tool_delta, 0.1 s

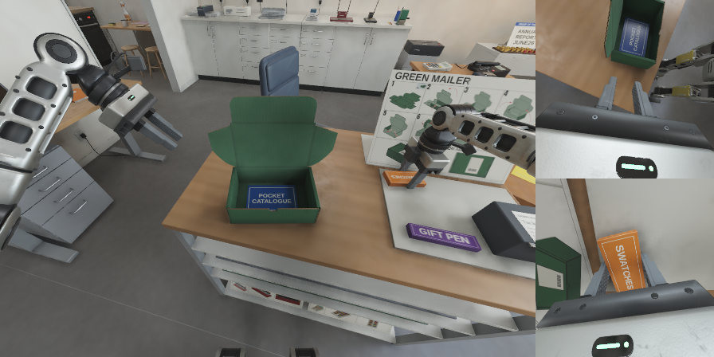R 444 443 418, 0 100 0, -4 0 -100, 54. L -222 264 371, 62 79 -1, 0 -2 -100, 29. Base. Head 0 47. Camera 1326, 0 73 68, 100 0 0

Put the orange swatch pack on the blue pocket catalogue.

R500500488500500500490 L500500500 E500500
